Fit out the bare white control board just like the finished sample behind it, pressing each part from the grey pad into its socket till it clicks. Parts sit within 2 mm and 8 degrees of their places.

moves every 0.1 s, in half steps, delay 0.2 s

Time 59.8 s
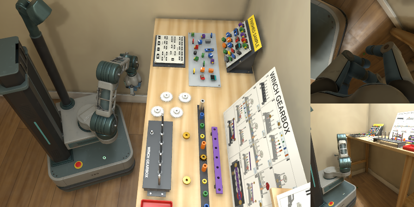C554 R465835521501600498600498490000t500513640i524500657m500479598r476500657e446729468

R519602479487522484500
R523600477487524479500
R527600476486526478500
R532598472486528476500
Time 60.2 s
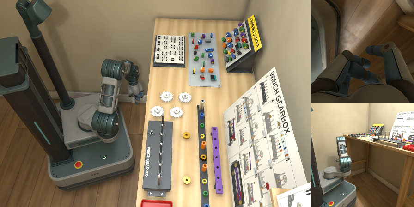C554 R469857516510599487596487477000t500513640i524500657m500479598r476500657e449740482

R534596468487530473500
R537592465486528471500
R540590462488528470500
R545586457490526470500
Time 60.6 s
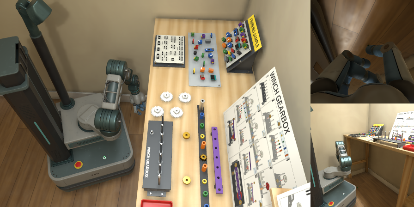C554 R477878509523593473585467460000t500513640i524500657m500479598r476500657e450758497

R546582455490524470500
R548578450492522471500
R548572450494520474500
R545562453495516478500
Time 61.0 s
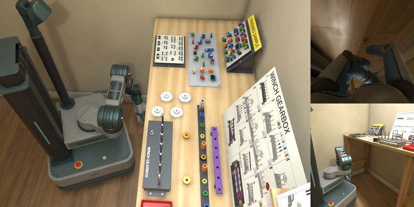C554 R487897499536584458567446449000t500513640i524500657m500479598r476500657e452779506

R540550460496512480500
R532540467498508486500
R524530475501504491500
R516520482500502496500
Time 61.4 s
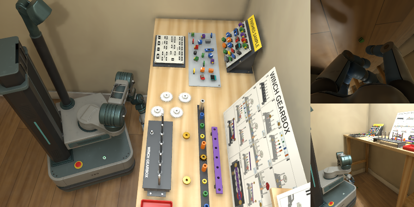C554 R496909489543576450552435445000t500513640i524500657m500479598r476500657e455794507

R511512489
R505506496
hold
R500500500
